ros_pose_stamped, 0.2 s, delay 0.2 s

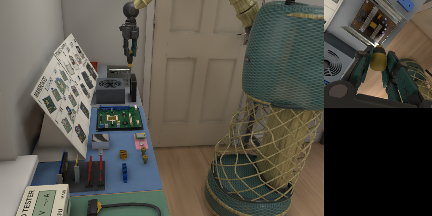R 809 -205 202, 0 0 -100, -90 -43 0, 29. Base. Camera 807 1333 638, -12 -88 -45, -99 10 7
pose: {position: {x: 0.8091, y: -0.2046, z: 0.2015}, orientation: {x: -0.846, y: 0.533, z: 0.001, w: 0.002}}
gripper: {position: 0.0285}
base: {forward: 0.0000, left: 0.0000, turn_left: 0.000}

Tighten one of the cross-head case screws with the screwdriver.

pose: {position: {x: 0.8109, y: -0.2086, z: 0.1972}, orientation: {x: -0.518, y: 0.856, z: 0.001, w: -0.002}}
gripper: {position: 0.0012}
base: {forward: 0.0001, left: 0.0000, turn_left: 0.000}
